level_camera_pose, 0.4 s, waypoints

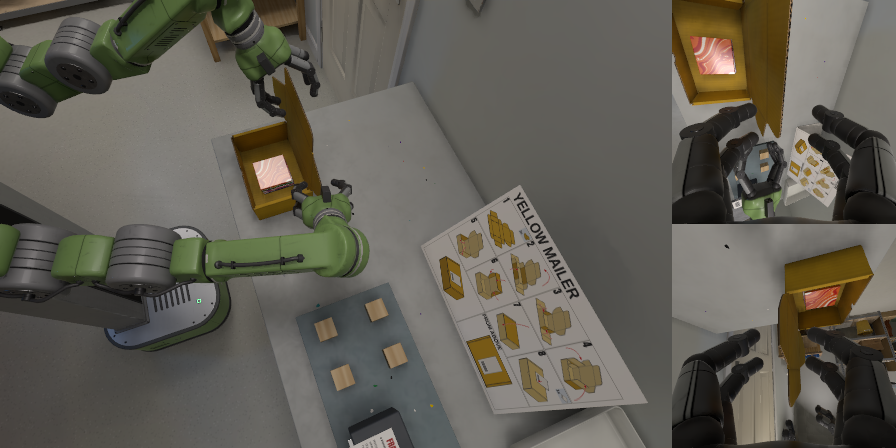R -18 674 345, -14 66 74, -99 -5 -14, 49, tips 18 -33 146, 18 33 147, -18 33 146, -18 -33 147. L -71 550 499, 40 92 2, 85 -38 37, 58, tips 18 37 146, 18 -37 146, -18 -37 147, -18 37 147. Base. Camera 885, 2 93 37, 100 -3 0
R496669336486566574401495486049t500500500i500500500m500500500r500500500 L482638375540592502585462537058t500500500i500500500m500500500r500500500 B500500500

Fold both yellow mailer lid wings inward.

R495671339486566573401494486043t500504500i500495500m500496500r500505500 L483638375540592502585462537059
